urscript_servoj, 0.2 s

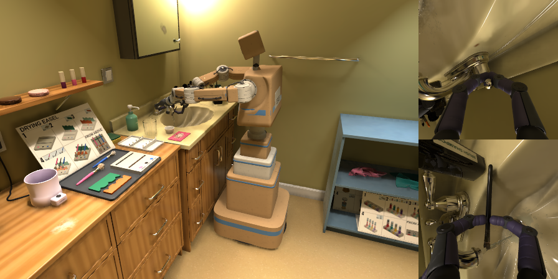R joints 98 -9 -122 48 -45 -16 -44, 668 -63 -8, 71 2 -70, -67 -27 -69, 3, tips 0 -10 130, 0 10 130. L joints 88 11 -95 57 -25 -25 -8, 719 79 53, 82 -26 -50, 46 82 34, 0, tips 0 6 145, 0 -4 145. Torso joints 380. Base. Camera -332 1688 640, 34 -85 -41, -93 -37 -1
servoj([1.7059, -0.1526, -2.1218, 0.8411, -0.7800, -0.2816, -0.7638]) # right
rq_move(248) # right
set_thumb([0.000, -0.010, 0.130]) # right
set_index([0.000, 0.010, 0.130]) # right
servoj([1.5424, 0.1836, -1.6638, 0.9929, -0.4355, -0.4445, -0.1471]) # left
rq_move(255) # left
set_thumb([0.000, 0.006, 0.145]) # left
set_index([0.000, -0.004, 0.145]) # left
set_torso([0.380])
set_base([0.000, 0.000, 0.0000])

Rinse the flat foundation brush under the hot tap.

servoj([1.6997, -0.1630, -2.1252, 0.8147, -0.7758, -0.2702, -0.7727]) # right
rq_move(255) # right
set_thumb([0.000, -0.002, 0.125]) # right
set_index([0.000, -0.003, 0.121]) # right
servoj([1.5448, 0.1829, -1.6620, 1.0041, -0.4357, -0.4502, -0.1446]) # left
set_thumb([0.000, -0.020, 0.128]) # left
set_index([0.000, 0.030, 0.120]) # left
set_base([0.000, 0.000, -0.0002])
